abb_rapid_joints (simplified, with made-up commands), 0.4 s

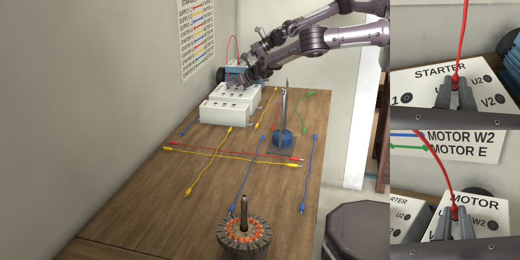R joints 91 49 -112 82 -10 -10 -81, 741 -224 162, 82 29 -49, 34 -94 0, 10. L joints 85 13 -116 67 -10 -28 -64, 740 -23 101, 82 -29 -49, -33 -94 0, 11. Torso joints 730. Base. Camera 274 1588 667, 34 -84 -43, -93 -35 -5
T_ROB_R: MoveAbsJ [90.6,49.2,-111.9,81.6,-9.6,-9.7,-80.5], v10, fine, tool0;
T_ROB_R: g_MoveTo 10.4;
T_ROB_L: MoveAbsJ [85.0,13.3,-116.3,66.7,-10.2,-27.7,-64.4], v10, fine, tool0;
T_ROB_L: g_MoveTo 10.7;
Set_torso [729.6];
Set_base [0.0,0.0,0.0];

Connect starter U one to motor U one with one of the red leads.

T_ROB_R: MoveAbsJ [92.0,49.1,-111.5,81.9,-13.7,-8.8,-79.6], v20, fine, tool0;
T_ROB_R: g_MoveTo 0.0;
T_ROB_L: MoveAbsJ [85.9,13.8,-115.3,67.7,-13.3,-26.9,-63.7], v10, fine, tool0;
T_ROB_L: g_MoveTo 0.0;
Set_torso [728.0];
Set_base [0.0,0.1,0.0];
